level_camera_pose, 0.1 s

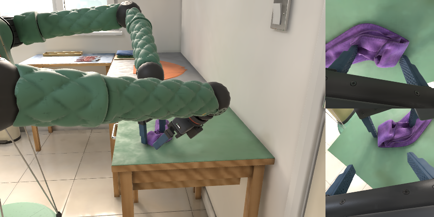R 20 385 772, -53 74 41, 62 0 79, 106. L -32 421 868, 3 100 4, -62 6 -79, 86. Base. Camera 1220, 0 35 94, 100 0 0
R505596443447574541562500579106 L492605467503600504438506421086 B500500500

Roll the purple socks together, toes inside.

L492605466503600504438506421075
